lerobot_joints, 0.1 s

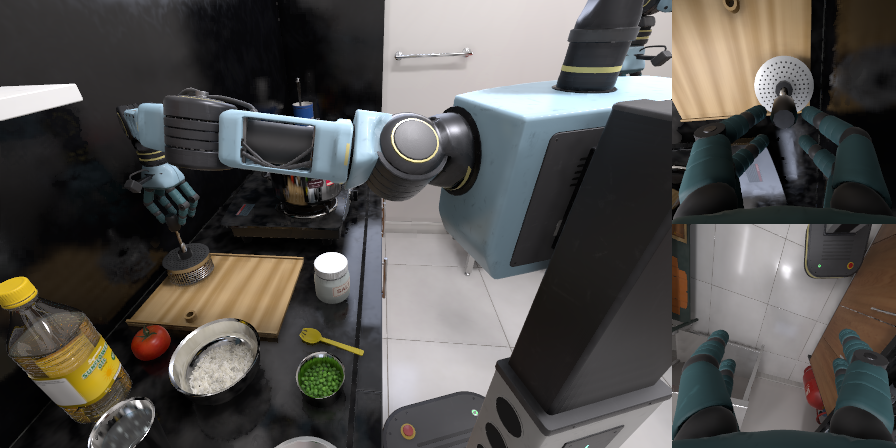R joints 24 126 -10 116 -53 91 105, 332 -401 337, 0 0 -100, 0 100 0, 112, tips 19 -66 131, 19 66 131, -19 66 131, -19 -66 131. L joints -47 105 32 54 -72 84 38, 409 658 177, 0 0 -100, 43 90 0, 36, tips 18 26 131, 19 -26 131, -19 -25 131, -19 25 131. Torso joints 733. Base. Camera -300 404 535, 83 -16 -54, -22 -97 -5
{"right_j1.pos": 24.3, "right_j2.pos": 125.9, "right_j3.pos": -9.7, "right_j4.pos": 116.0, "right_j5.pos": -52.9, "right_j6.pos": 91.0, "right_j7.pos": 105.4, "right_grip.pos": 100, "right_thumb_x.pos": 18.6, "right_thumb_y.pos": -65.8, "right_thumb_z.pos": 131.2, "right_index_x.pos": 18.6, "right_index_y.pos": 65.7, "right_index_z.pos": 131.2, "right_middle_x.pos": -18.6, "right_middle_y.pos": 65.7, "right_middle_z.pos": 131.2, "right_ring_x.pos": -18.6, "right_ring_y.pos": -65.7, "right_ring_z.pos": 131.2, "left_j1.pos": -46.8, "left_j2.pos": 105.3, "left_j3.pos": 32.1, "left_j4.pos": 54.3, "left_j5.pos": -72.4, "left_j6.pos": 83.7, "left_j7.pos": 37.7, "left_grip.pos": 32, "left_thumb_x.pos": 18.0, "left_thumb_y.pos": 26.0, "left_thumb_z.pos": 131.3, "left_index_x.pos": 18.6, "left_index_y.pos": -25.9, "left_index_z.pos": 131.2, "left_middle_x.pos": -18.6, "left_middle_y.pos": -25.2, "left_middle_z.pos": 130.7, "left_ring_x.pos": -18.6, "left_ring_y.pos": 25.2, "left_ring_z.pos": 131.0, "t1.pos": 732.9, "forward.pos": 0.0, "left.pos": 0.0, "turn_left.pos": 0.0}

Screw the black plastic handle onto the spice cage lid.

{"right_j1.pos": 24.2, "right_j2.pos": 125.8, "right_j3.pos": -9.7, "right_j4.pos": 116.0, "right_j5.pos": -52.9, "right_j6.pos": 91.0, "right_j7.pos": 105.4, "right_grip.pos": 100, "right_thumb_x.pos": 18.6, "right_thumb_y.pos": -65.8, "right_thumb_z.pos": 131.2, "right_index_x.pos": 18.6, "right_index_y.pos": 65.7, "right_index_z.pos": 131.2, "right_middle_x.pos": -18.6, "right_middle_y.pos": 65.7, "right_middle_z.pos": 131.2, "right_ring_x.pos": -18.6, "right_ring_y.pos": -65.7, "right_ring_z.pos": 131.2, "left_j1.pos": -47.2, "left_j2.pos": 105.6, "left_j3.pos": 32.2, "left_j4.pos": 53.9, "left_j5.pos": -72.1, "left_j6.pos": 83.6, "left_j7.pos": 37.3, "left_grip.pos": 30, "left_thumb_x.pos": 18.5, "left_thumb_y.pos": 22.4, "left_thumb_z.pos": 131.3, "left_index_x.pos": 18.6, "left_index_y.pos": -23.0, "left_index_z.pos": 131.2, "left_middle_x.pos": -18.6, "left_middle_y.pos": -22.8, "left_middle_z.pos": 130.8, "left_ring_x.pos": -18.6, "left_ring_y.pos": 22.3, "left_ring_z.pos": 131.0, "t1.pos": 732.9, "forward.pos": -0.1, "left.pos": 0.1, "turn_left.pos": 0.0}
